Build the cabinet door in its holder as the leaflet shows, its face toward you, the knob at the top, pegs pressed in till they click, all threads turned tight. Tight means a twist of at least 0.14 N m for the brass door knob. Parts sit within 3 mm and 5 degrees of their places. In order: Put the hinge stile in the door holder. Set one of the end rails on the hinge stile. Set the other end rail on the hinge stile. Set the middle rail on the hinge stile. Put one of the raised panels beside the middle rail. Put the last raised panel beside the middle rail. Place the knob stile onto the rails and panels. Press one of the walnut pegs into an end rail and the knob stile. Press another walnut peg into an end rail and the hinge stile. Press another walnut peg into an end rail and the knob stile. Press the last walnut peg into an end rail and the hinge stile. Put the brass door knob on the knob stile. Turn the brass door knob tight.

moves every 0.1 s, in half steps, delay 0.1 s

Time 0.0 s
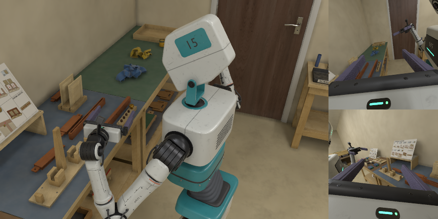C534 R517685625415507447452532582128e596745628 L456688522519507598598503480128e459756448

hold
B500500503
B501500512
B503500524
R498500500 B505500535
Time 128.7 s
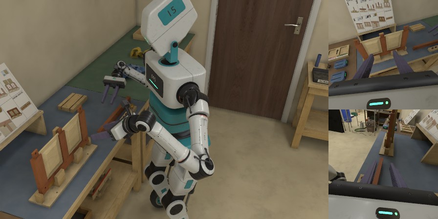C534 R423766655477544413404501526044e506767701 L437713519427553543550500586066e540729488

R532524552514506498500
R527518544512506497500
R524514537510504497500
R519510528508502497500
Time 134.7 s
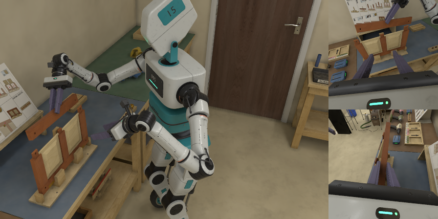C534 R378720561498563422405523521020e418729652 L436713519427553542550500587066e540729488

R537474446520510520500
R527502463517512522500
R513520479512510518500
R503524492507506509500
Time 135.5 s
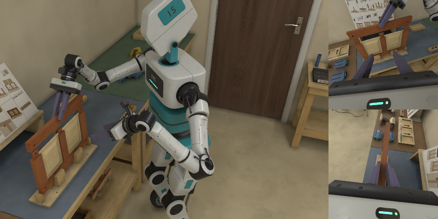C534 R385718547478574436406500533020e418721641 L436713519427553542550500586066e540729488

hold
hold
hold
R502504500
R502508500
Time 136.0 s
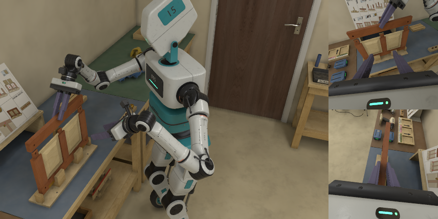C534 R385718547478574437406500533020e418721641 L436713519427553542550500586066e540729488

R502510500
R502508498502500500500
R500510498
R500510500
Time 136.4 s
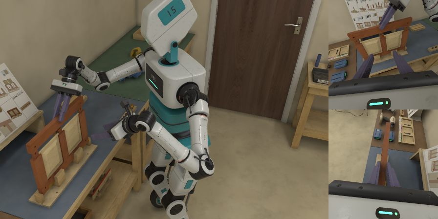C534 R386721547478574437406500533020e419722641 L436713519427553542550500586066e540729488

R500510502
R500508500
R500508500
R502510500e506514499
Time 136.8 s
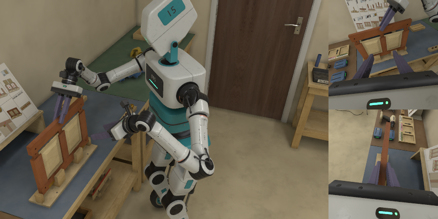C534 R386723547478575437406500533020e419723642 L436713519427553542550500586066e540729488

R502510502
R500508500
R500508500
R500510500
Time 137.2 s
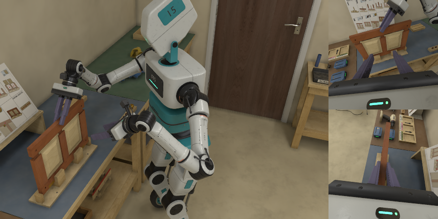C534 R386725547478575437406500533020e420726642 L436713519427553542550500586066e540729488

R500510500
R500508500
R502508500
R502510500
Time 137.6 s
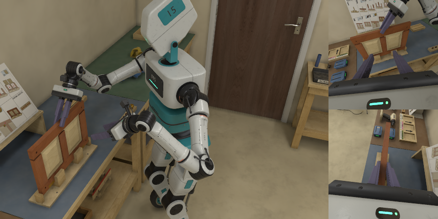C534 R386727547478575437406500533020e420727642 L436713519427553542550500586066e540729488

R500510500
R500508502
R500504502
hold
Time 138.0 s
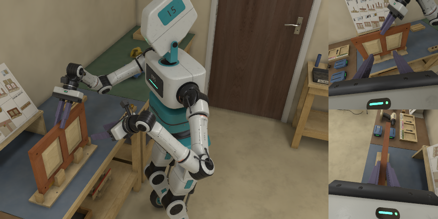C534 R386729547478574437406499533020e420729643 L436713519427553542550500586066e540729488

hold
R500504500500500500524
hold
hold
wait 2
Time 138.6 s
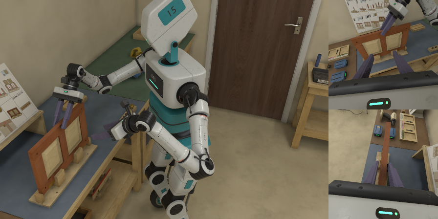C534 R386730547478574437406499533043e421729643 L437713519427553542550500586066e540729488

hold
hold
hold
R503490508
R506478519
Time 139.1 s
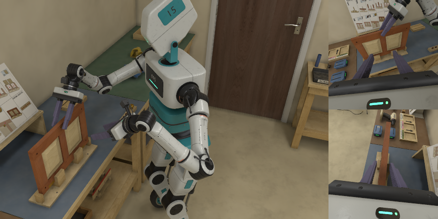C534 R386729548478574437406499533044e420729644 L436713519427553542550500586066e540729488

R509464529
R512458538
R506452547
R497448560
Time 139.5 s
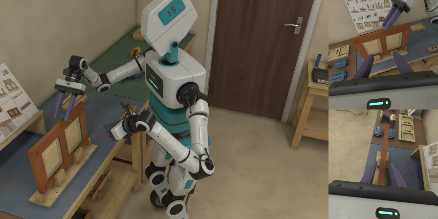C534 R388722555477574437406499533044e419727646 L437713519427553542550500586066e540729488

R480454570e476468549
R465464574e477468558
R459470572e480468562
R462474564e485470557
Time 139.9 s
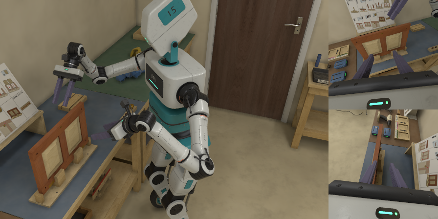C534 R381711572477574437406499533044e413719660 L436713519427553543550500586066e540729488

R467478555
R472482545e494480536
R480486534e494478534
R489490523e497486526
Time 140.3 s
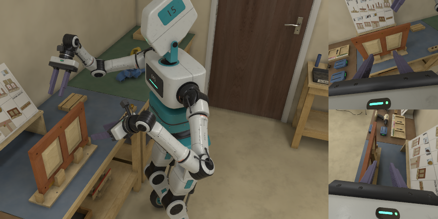C534 R376707582478574437406499533044e412716667 L436713519427553542550500586066e540729488

R495494511e499492512
hold
hold
hold
B499500497
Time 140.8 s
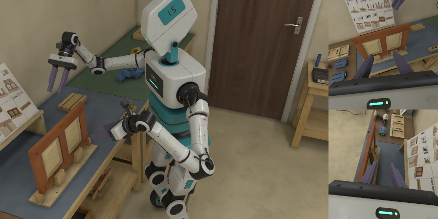C534 R375706584478574437406499533044e411714670 L437713519427553542550500586066e540729488

B496500490
B492500480
L500498502 B488500469
R500498504 B485501458
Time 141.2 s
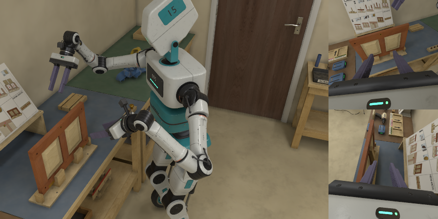C534 R375707589476574438407499536044e415714674 L435713523428553545553500585066e537729488

R500500504 L500500502 B481501449
L500500502 B478501442
R502498502500502500500 B475501435
R502498502 L500500502 B474502430
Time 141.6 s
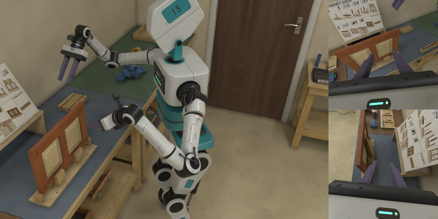C534 R381707619465574443414499552044e439714699 L428713544437553557567500574066e521729492

B472502426
B471502423
B471502422
B472502424
